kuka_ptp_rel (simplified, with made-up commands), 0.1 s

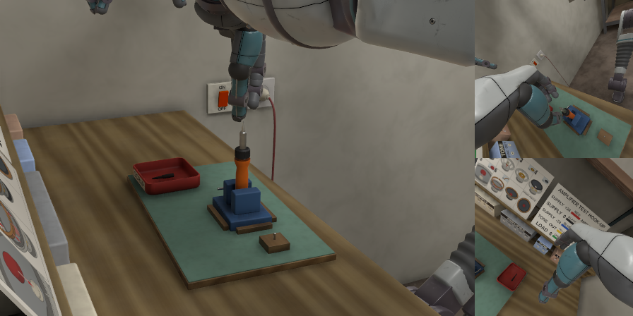R joints 55 136 -23 132 107 -31 29, 535 -449 315, 0 0 -100, 100 0 0, 119, tips 21 -14 152, 30 130 154, 6 130 155. L joints 127 16 -86 109 117 -65 -45, 491 -204 198, 1 -1 -100, 67 74 0, 38, tips 22 -29 153, 33 -87 155, 9 -87 155. Torso joints 290. Camera 963 510 451, -51 -78 -37, -84 54 2

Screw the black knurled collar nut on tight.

R: PTP_REL {A1 -0.29, A2 0.02, A3 -0.08, A4 0.08, A5 -0.32, A6 0.27, A7 0.25}
L: PTP_REL {A1 0.54, A2 -0.06, A3 0.47, A4 -0.15, A5 0.69, A6 -0.39, A7 0.19}
L: GRIP(37.5)
SET_torso({t1 2.0})
